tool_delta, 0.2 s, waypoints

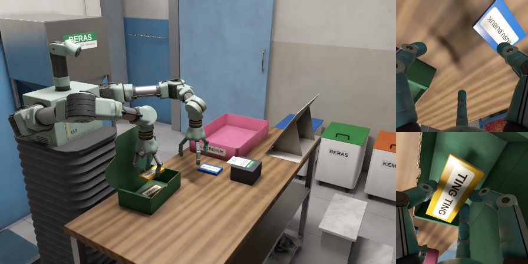R -205 692 1267, 0 100 0, -83 0 55, 40, tips 0 -49 147, 17 11 143, -10 11 144. L -10 709 1436, -1 100 -3, 74 3 67, 117, tips 0 66 147, 58 -33 146, -57 -33 147. Base. Camera 1664, 0 38 93, 100 -1 0

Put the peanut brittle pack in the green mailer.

R486515504500500500485t500519497i503491499m497487498 L494543510498501479501t500500500i500500500m500500500 B500500500
